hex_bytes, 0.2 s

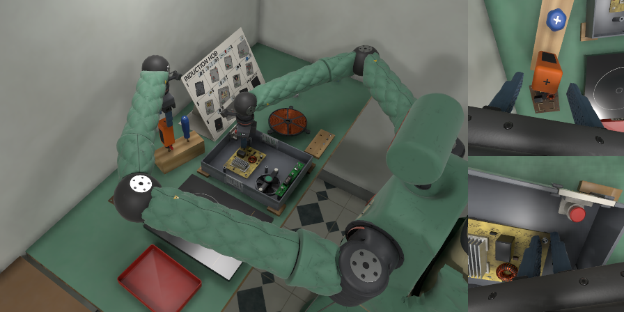R 46 1256 1180, 0 100 0, 16 0 99, 15. L -241 1044 1103, 0 100 0, 60 -1 -80, 64. Base. Camera 1289, 0 75 66, 100 0 0

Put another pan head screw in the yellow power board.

7FE805802800800800CA38028058DE8008008006B0800800800
